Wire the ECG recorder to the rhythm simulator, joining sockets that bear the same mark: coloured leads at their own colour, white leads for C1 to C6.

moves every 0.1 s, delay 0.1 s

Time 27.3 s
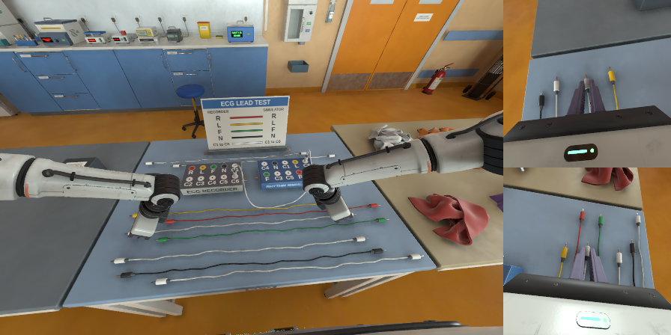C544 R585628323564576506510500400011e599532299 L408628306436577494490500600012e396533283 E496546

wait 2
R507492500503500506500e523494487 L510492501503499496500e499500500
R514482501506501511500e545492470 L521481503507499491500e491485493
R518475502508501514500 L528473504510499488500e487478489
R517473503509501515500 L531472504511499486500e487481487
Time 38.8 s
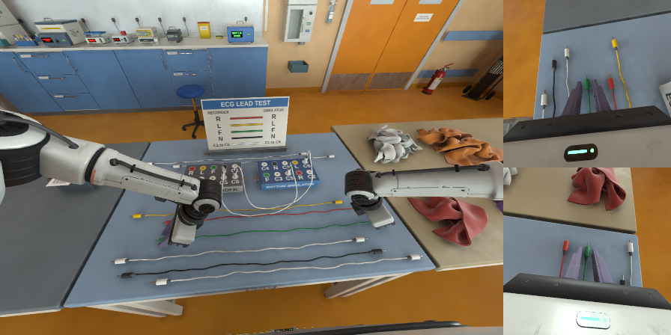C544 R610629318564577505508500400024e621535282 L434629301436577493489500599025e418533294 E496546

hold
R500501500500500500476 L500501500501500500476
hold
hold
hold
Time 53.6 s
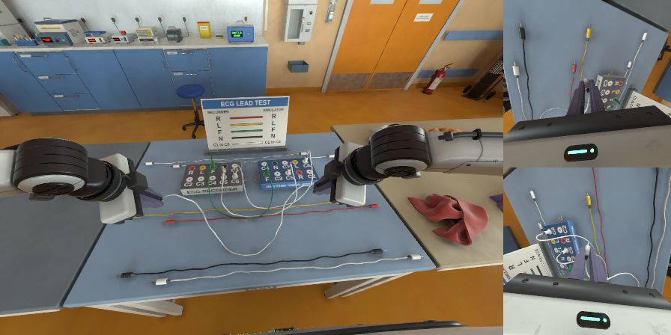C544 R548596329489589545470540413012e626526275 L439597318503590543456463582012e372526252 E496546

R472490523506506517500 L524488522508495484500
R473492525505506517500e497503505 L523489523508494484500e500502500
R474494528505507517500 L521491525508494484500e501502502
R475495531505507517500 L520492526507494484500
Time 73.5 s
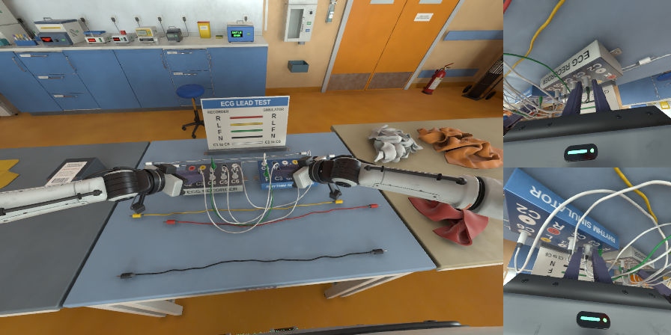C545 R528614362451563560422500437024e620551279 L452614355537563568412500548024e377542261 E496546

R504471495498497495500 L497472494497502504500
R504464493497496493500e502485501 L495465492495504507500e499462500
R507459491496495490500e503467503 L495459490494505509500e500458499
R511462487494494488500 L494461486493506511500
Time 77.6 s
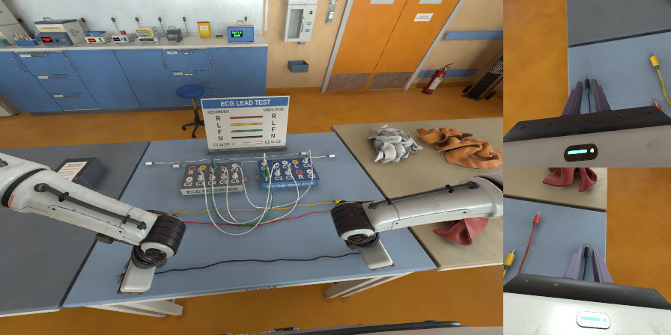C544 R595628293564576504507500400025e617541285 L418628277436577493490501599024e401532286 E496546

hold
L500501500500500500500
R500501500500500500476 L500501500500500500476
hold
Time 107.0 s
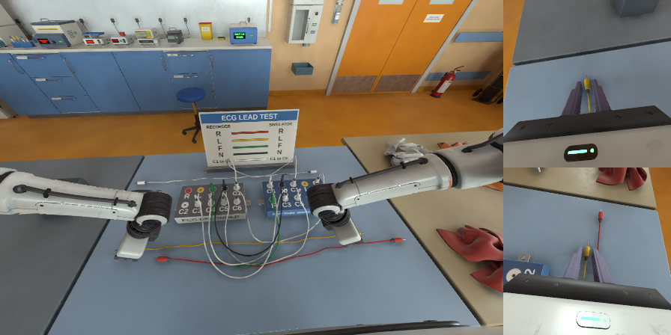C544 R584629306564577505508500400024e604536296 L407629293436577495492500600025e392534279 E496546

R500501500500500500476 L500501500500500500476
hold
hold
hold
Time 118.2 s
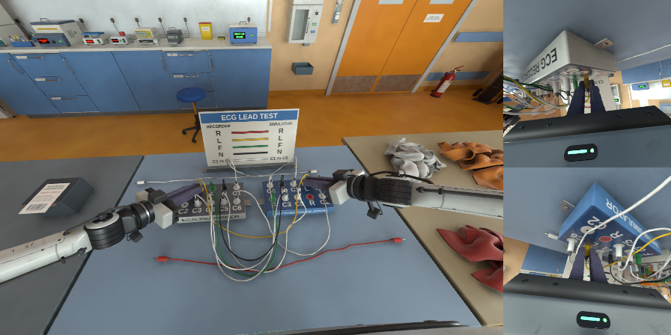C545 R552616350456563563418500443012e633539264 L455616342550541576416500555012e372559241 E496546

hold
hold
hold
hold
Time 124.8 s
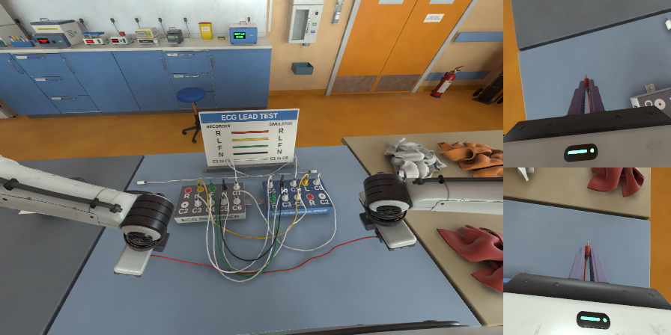C544 R592616300544589506507503400013e629532270 L424617287456590504504497600011e384522270 E496546

R469480503503501517500 L494479505504499483500
R474483505503501518500 L502481506504498484500
R478484506503502518500 L508482508505498484500
R482485507504502518500 L512483509505498483500
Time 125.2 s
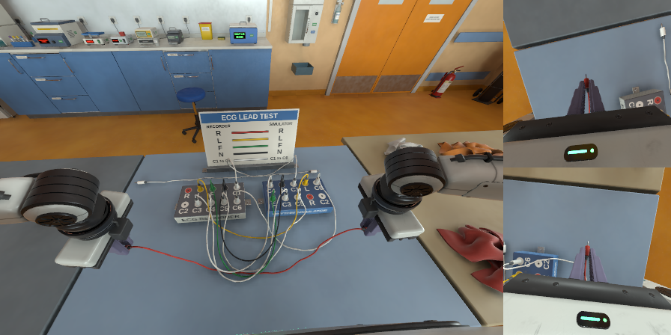C544 R579607301519598509504509400011e634530262 L423607289480598509500490600011e371524247 E496546

R483485507505502517500 L514484509505498483500
R484486507505502517500 L516485510506497483500
R486487509505503517500 L517487512506496483500
R487488510505504517500 L517488514506495484500
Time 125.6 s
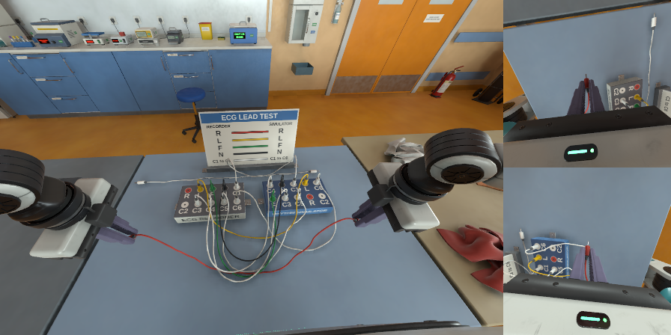C544 R572601305494599516497516401011e638532250 L429600293505598518492483598011e366527234 E496546

R487489510505505516500 L516488515506494484500
R488489511505506516500 L514490517506493484500
R489489512505507515500 L512491518506492485500
R489491513505508515500 L511492519506491486500
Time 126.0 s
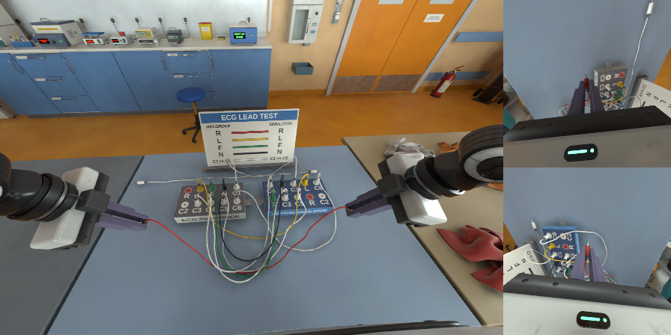C544 R566596309472593525485521403011e640533240 L436596300526593528478477595011e365530228 E496546

R490492513504509514500 L510494521506490486500
R490493513504510513500 L509495523506489487500
R491493514505510513500 L508496523506488487500
R491494514505511512500 L506497523506488488500
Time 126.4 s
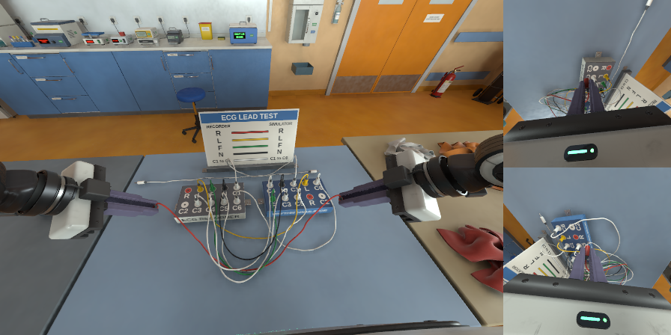C544 R561592315458583535467522408011e640535235 L440593310538583541459476588011e365532225 E496546

R492494514504511512500 L505499523505487488500
R492495514503511512500 L504500525505486489500
R494496515503512511500 L504500525505486489500
R494496515504513511500 L504499524504487489500
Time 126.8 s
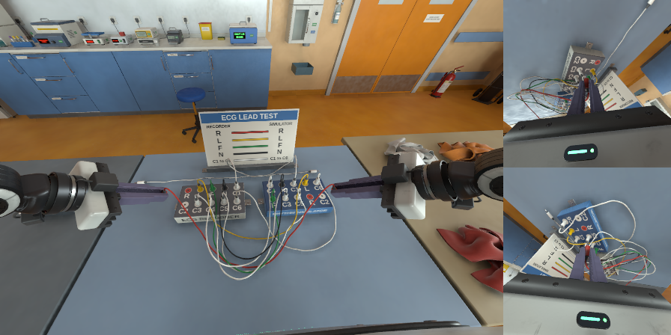C544 R558590321451573548448519417011e641535233 L442592321542572555438478575011e365532227 E496546

R494496514504512511500 L503499524504487489500e502497511
R494495514503512511500 L502500525505486489500
R494496514503512511500 L502500525505486489500
R494496514503511510500 L503500523504487490500
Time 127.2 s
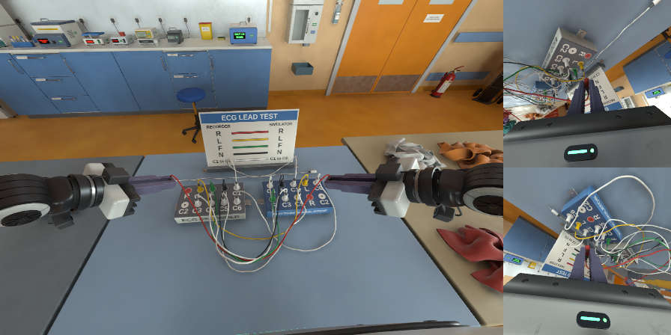C544 R555588328450562561430513429011e640535234 L444593331541561568421486560011e366533234 E496546

R495496512503510509500 L502499520503489491500
R497497507502506506500 L501499512502493494500
hold
hold
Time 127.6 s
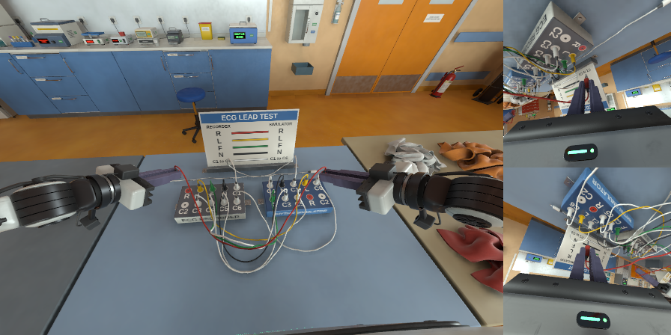C545 R553587332451554568422507438011e640535235 L444593338537554575413493549011e367535237 E496546

hold
hold
hold
R500514503496500499500 L500508503497500500500
R500529506493500499500 L499518506493500500500
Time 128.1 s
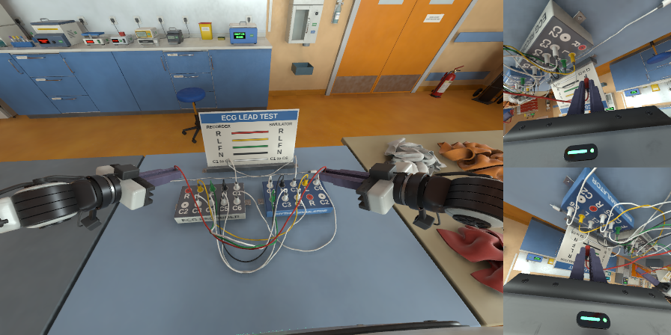C544 R554588332451554568422507438010e640535237 L444593338537554575413493548011e367535239 E496546

R500540507491500499500 L500527508491500499500
R500542506492500499500 L500530507491500499500
R500536504495501499500e496500523 L499528503
R501527501498501499500e497500516 L499524501498500501500
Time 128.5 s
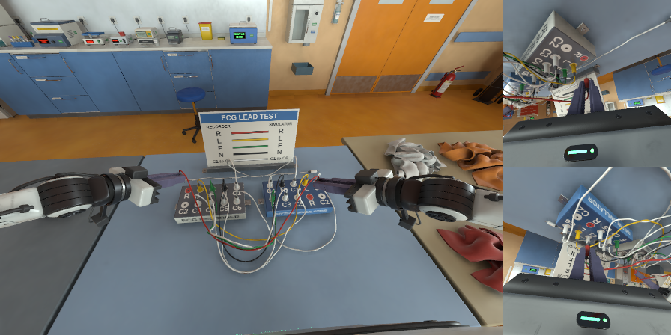C544 R553605335452563561422500437011e638535248 L444605341538563568413500549011e369536246 E496546

R501518500 L500518500
R500513500 L500514500
R500511499 L500510500
R500509500 L500509500
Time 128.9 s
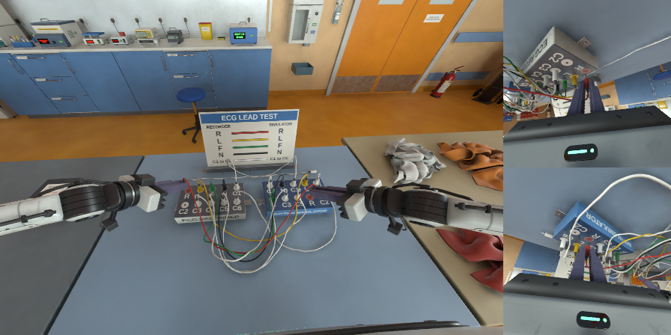C544 R553613335452564561422501438011e637536251 L444613341538564567413499549011e370539248 E496546

R500508499 L500508499
R501511499 L499508500
R502509499498500499500 L499507500
R501505500 L499505500499500500500
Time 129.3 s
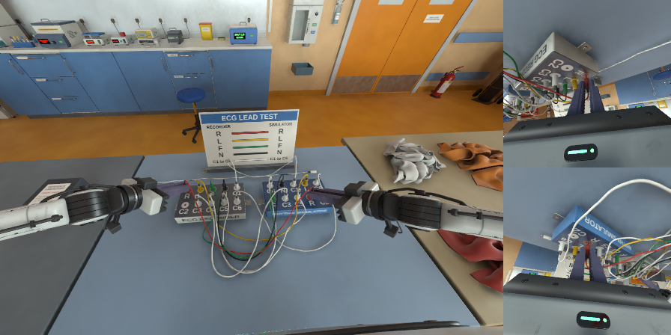C544 R553615335452563561422501438011e637537252 L444615342538563568413499549011e370541248 E496546

hold
hold
R501508499 L499507499
R502512499498500499500 L499511499498500501500
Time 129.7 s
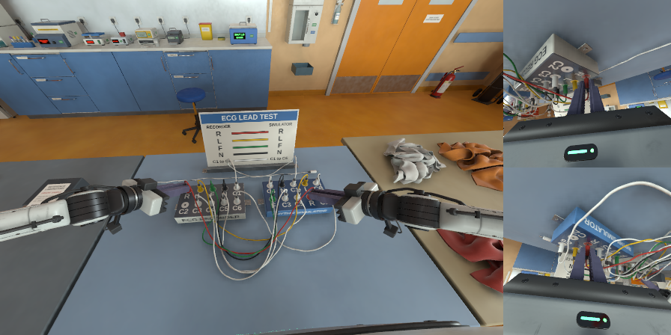C544 R553615335452563561422500438010e637537253 L444615342538563568413500549011e370541248 E496546

R502516499497500498500 L499515499497500501500
R502518499 L499518499
R502515499 L499517499496499501500
R502514499 L499513499
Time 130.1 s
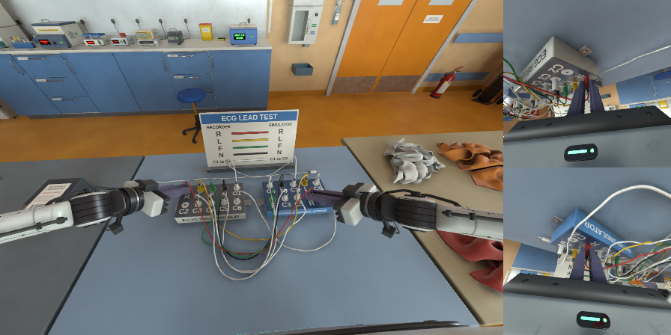C544 R553617336451562561422501437011e637538254 L444617342539562568413499550011e371542249 E496546

R502508499 L499506499497499501500
R501501500497501499500 L499500500498499501500e500494502
R501500500 L500499500499500501500
L500498500
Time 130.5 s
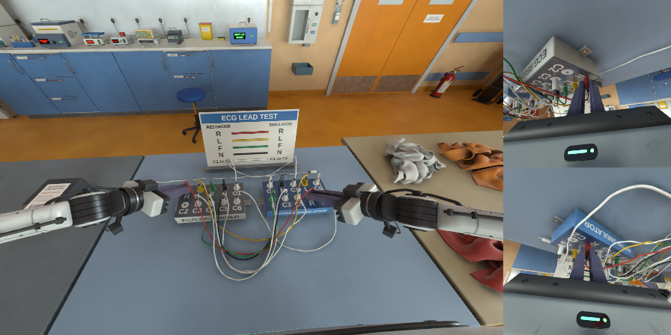C545 R553616335452564560422500437011e637537253 L444616341538563567413500549011e371540248 E496546

hold
hold
R501500500501500500514 L500498500500500500514
hold
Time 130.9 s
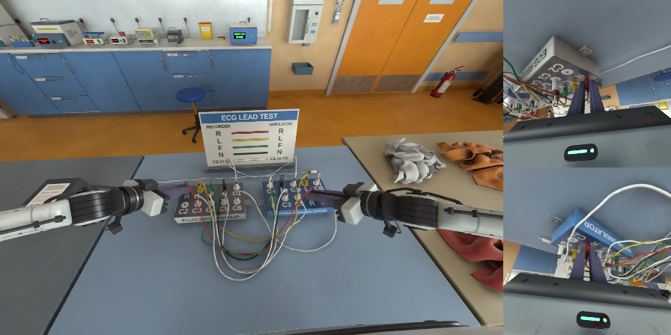C544 R553616335452564560422500437010e637537253 L444617341538564567413500549011e371540249 E496546

hold
hold
hold
hold
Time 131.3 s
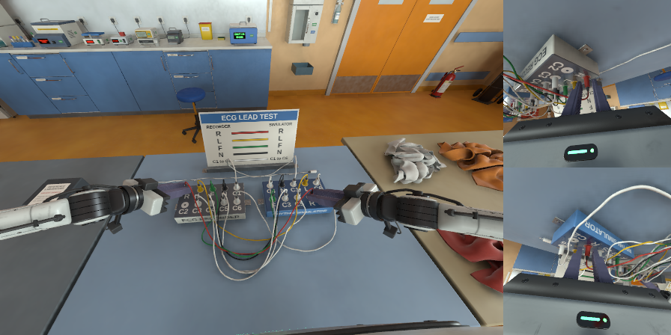C544 R554617335452564560422500438024e637538253 L444616341538564567413500549025e371540249 E496546

R500495499 L499497499
R502488497 L498489497
R504479496499500498500 L497480495499500501500
R504472495498498495500 L496473494498502503500
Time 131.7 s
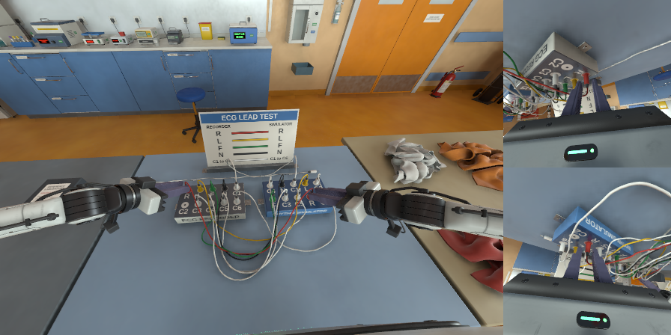C544 R555611334453565560422501438024e638536249 L443611340537564567413499549025e370537247 E496546

R504466495497496493500 L496466494496504506500
R505460495496494490500 L495458494494505509500
R505461496496493488500 L493461493493506511500
R504470500495492487500 L489471496492507513500e504475504
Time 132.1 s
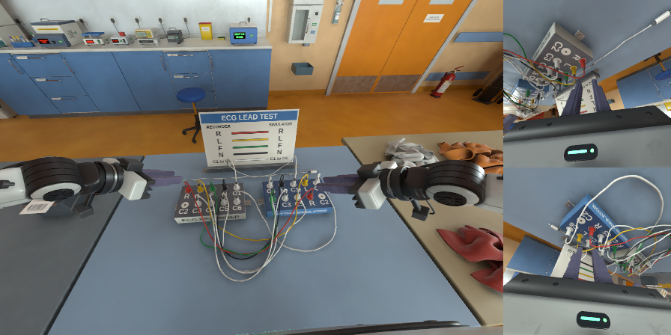C544 R557595332458574553428509431024e639533246 L440595338533573559417493555025e369526244 E496546

R504480506494491485500 L487480501491507513500
R504487510494491485500 L485487504491507513500
R504492512495492485500 L484493505491507514500
R504495513495492485500 L484496505491507514500
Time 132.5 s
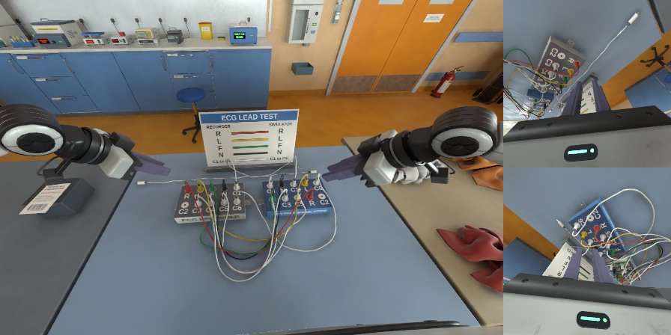C544 R559588335470586542441517421024e635527258 L434588338523586545426485566025e373517250 E496546

R504498514495492485500 L484497506492507513500
R504499515495492485500 L482499507492507513500
R504500515495492485500 L481501508491507514500
R504501516495492485500 L481502508491507514500e518487522
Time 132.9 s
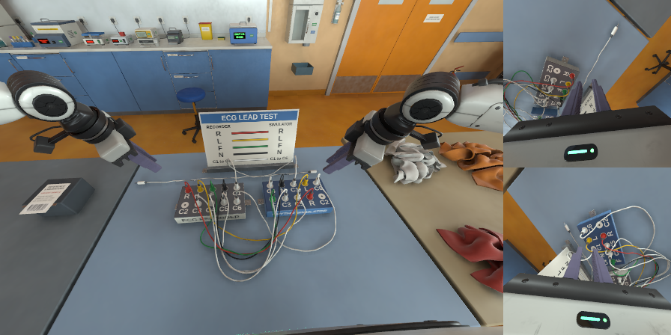C544 R560587342486594532456523413024e627521272 L427587341509594532438481576025e378512259 E496546

R504502517495492485500 L481502508492507513500e518488520
R505503518495492485500 L480502509492507513500
R505503519495492485500 L479503510492507514500
R505504520495492485500e469489526 L478505510492507514500
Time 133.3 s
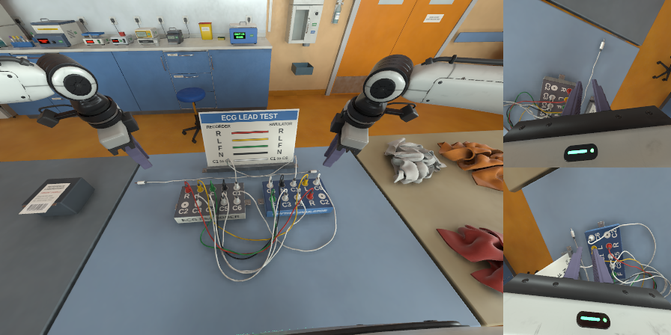C544 R562588350504597523473523407024e615516285 L418588345492598519451480585025e387508268 E496546

R505505521495492485500 L477505511492507514500
R504505522496492485500 L476506511492507513500
R505508522496491485500 L475507512492507513500e517510520
R505509524495491485500 L474508513492507514500e518513520
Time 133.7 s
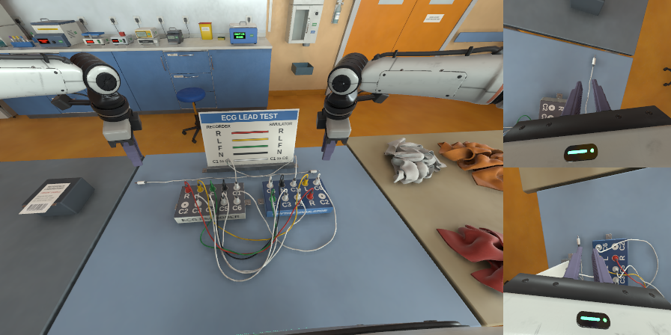C544 R564591359524596517490520402024e601514295 L407591350474596508464483592025e395510277 E496546

R505510524495492485500 L474510513492507514500
R504512524496492485500 L475512513493507514500e520516519
R505516522496492485500 L477516512493507514500e519521517
R504520519496491485500 L479521510492507514500
